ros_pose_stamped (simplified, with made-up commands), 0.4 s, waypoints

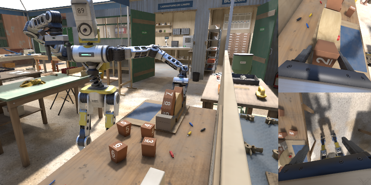R 427 9 409, 0 0 -100, 0 -100 0, 110. L 33 659 124, 70 -17 -69, -23 -97 0, 82. Base. Camera 1284 630 507, -93 -20 -30, -20 98 -1
right_pose: {position: {x: 0.4272, y: 0.0085, z: 0.4088}, orientation: {x: 1.000, y: 0.000, z: 0.000, w: 0.000}}
right_gripper: {position: 0.1100}
left_pose: {position: {x: 0.0326, y: 0.6594, z: 0.1242}, orientation: {x: 0.913, y: -0.108, z: 0.391, w: 0.048}}
left_gripper: {position: 0.0818}
base: {forward: 0.0000, left: 0.0000, turn_left: 0.000}

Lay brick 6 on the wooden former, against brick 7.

right_pose: {position: {x: 0.4271, y: 0.0085, z: 0.4090}, orientation: {x: 1.000, y: 0.000, z: 0.000, w: 0.000}}
left_pose: {position: {x: 0.0157, y: 0.6631, z: 0.2536}, orientation: {x: 0.912, y: -0.108, z: 0.392, w: 0.048}}
base: {forward: 0.0020, left: 0.0000, turn_left: 0.000}
